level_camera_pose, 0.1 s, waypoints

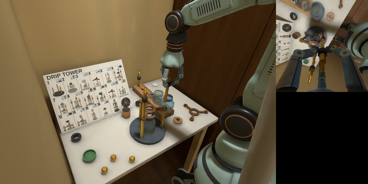R 147 367 618, 0 100 1, 47 1 -88, 19, tips 0 -16 146, 16 9 146, -16 10 146. Base. Camera 659, 2 56 83, 100 -4 0
R537592404500600501547501412019t500500500i500500500m500500500 B500500500

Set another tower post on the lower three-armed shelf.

R537594403500600500553500415004t500514493i483490490m518490490
